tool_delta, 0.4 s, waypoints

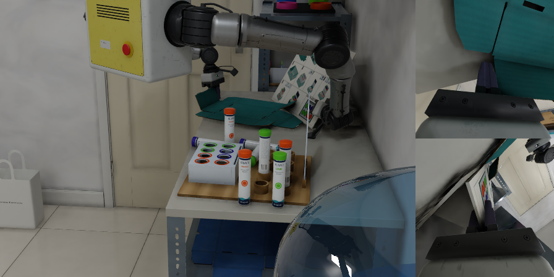R 390 601 1983, -23 13 96, -86 -49 -14, 6. L 29 643 2315, 15 98 -10, -55 0 -83, 0. Base. Camera 1528, 0 34 94, 100 0 0

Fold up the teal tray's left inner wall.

R500498500505498499494 L498524499501500494500 B500500500
